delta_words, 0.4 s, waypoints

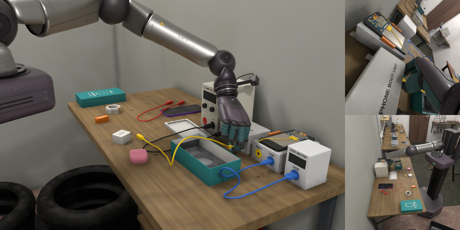R 167 388 800, -12 99 -4, 34 1 -94, 8, tips 15 34 124, 24 57 126, 6 57 125, -10 40 64, -21 39 57. Base. Camera 408, 0 35 94, 100 0 0

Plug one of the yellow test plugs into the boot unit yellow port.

R left 2 down 2 near 2 tipaway 1 ccw 2 tipright 3 close 8t501511497i499493497m500494497r500500496l501501497
